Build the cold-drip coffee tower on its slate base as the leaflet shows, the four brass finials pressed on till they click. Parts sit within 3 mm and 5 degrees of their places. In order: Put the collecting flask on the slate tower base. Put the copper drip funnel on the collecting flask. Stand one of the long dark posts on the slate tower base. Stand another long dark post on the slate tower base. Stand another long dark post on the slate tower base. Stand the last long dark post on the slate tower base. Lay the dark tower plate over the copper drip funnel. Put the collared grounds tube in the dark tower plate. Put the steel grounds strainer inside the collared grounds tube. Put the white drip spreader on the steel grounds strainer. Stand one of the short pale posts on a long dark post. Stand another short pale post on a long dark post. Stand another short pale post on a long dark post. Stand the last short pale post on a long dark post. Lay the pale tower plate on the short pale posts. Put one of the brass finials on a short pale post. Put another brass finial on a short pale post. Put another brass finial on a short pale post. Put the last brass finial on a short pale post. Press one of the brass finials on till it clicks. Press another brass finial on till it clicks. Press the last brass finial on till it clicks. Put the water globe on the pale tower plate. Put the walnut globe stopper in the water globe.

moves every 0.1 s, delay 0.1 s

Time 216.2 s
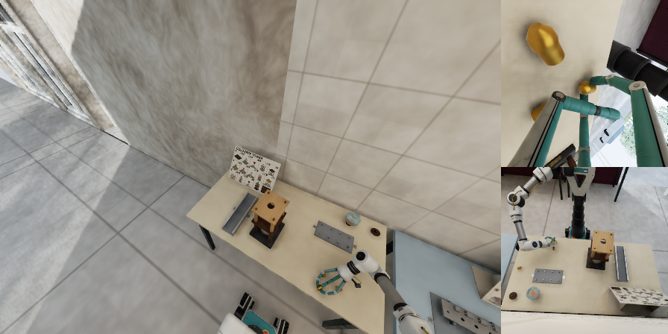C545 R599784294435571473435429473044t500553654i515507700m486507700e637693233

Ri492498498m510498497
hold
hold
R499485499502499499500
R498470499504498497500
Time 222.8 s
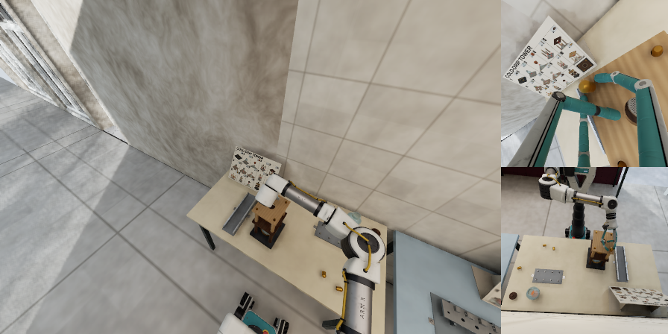C545 R529701397514575564493565425059t500553654i524513700m476513699e590638297

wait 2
R499486500m501501500
R499473500m502502500
R498455500498500500500m501501500
R500448498497501500500
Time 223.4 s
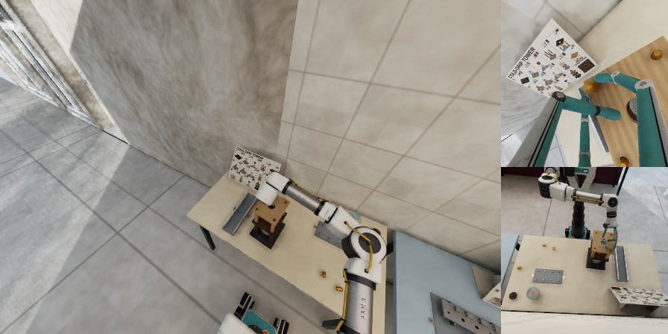C546 R529694397514576564493565424058t500553654i524513700m478514700e589634296

R511456486495502501500m499499500
R525472472494503502500
R537494460494503502500
R543510455494503502500
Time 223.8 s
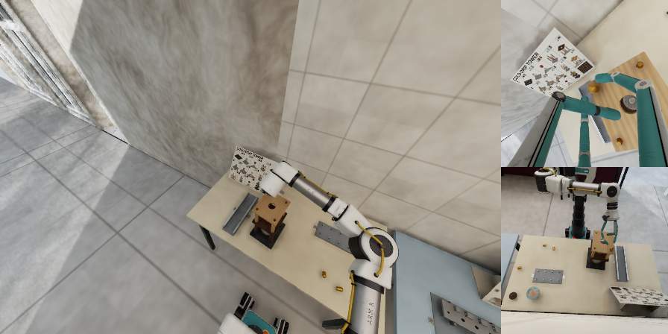C546 R537683389514580559490560421058t500553654i524513700m477513700e596629291

R543522454495502502500
R542527454495502502500
R541529454494502502500
R540529455494503502500e542516466
